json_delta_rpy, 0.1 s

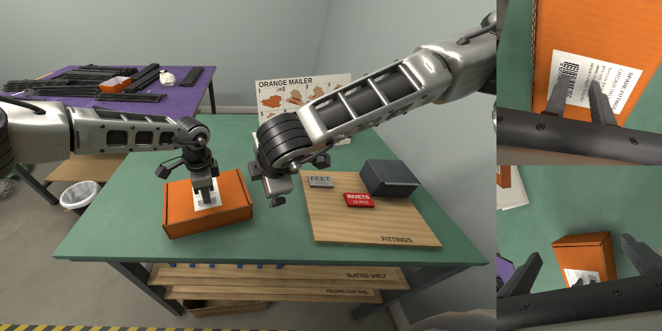R 414 -147 188, 47 -11 -88, -88 -1 -47, 110. L 489 5 88, 0 0 -100, 100 2 0, 28. Base. Head -15 43. Camera 120 -22 523, 71 -19 -68, -26 -97 0

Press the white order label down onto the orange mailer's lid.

{"right": {"position": {"x": 2.3, "y": -8.7, "z": 3.6}, "rotation": {"roll": 1.5, "pitch": 1.7, "yaw": 0.9}}}
